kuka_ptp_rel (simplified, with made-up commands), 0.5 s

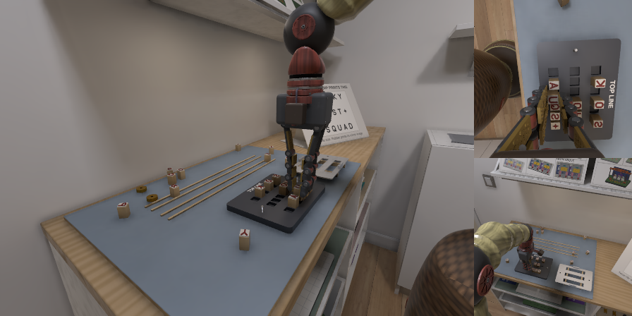R joints -33 -13 30 113 0 50 -80, 365 216 69, 0 0 -100, 92 39 0, 17. Torso joints 91. Camera 68 533 261, 83 -47 -31, -50 -86 -3

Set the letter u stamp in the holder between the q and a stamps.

PTP_REL {A1 0.09, A2 0.34, A3 0.38, A4 0.05, A5 0.00, A6 -0.77, A7 -0.09}
GRIP(11.5)
